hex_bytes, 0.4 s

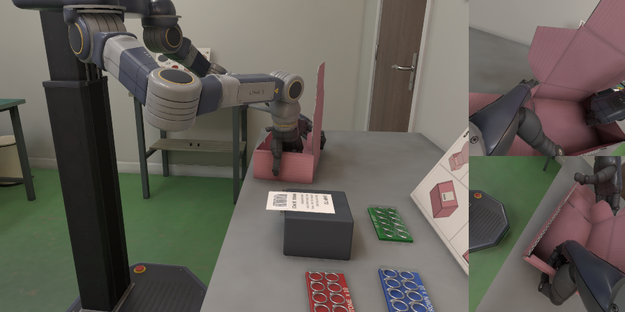R 108 348 868, -11 92 -37, 27 39 88, 2, tips 18 33 108, 20 53 101, 6 45 63, -10 44 55, -22 42 51. L 180 304 1065, -27 49 -83, -96 -14 23, 96, tips 23 37 106, 21 -130 107, 4 -130 108, -13 -131 105, -31 -125 83. Base. Camera 1158, 0 32 95, 100 1 0

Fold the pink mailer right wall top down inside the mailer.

8037C47787B9804807FFF7ED71188E7F78587F98008008008008008008008008007FB7F7801800800800000800800800800800800800800800800800800800800800800800800
